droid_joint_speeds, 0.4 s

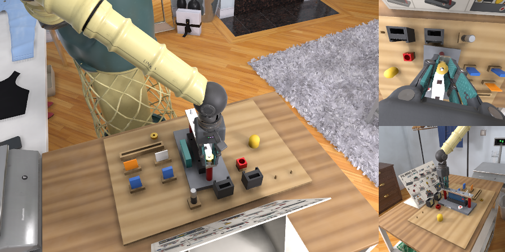R joints 125 11 34 93 -46 -50 75, 787 -41 155, -1 0 -100, -47 -88 0, 22. Torso joints 655. Base. Camera 1249 -379 894, -59 35 -73, 55 83 -4

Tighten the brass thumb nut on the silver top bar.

[0.18, -0.31, -0.39, 0.01, 0.61, 0.26, 1.77, 1.00, 0.000, 0.000, 0.000, 0.000]
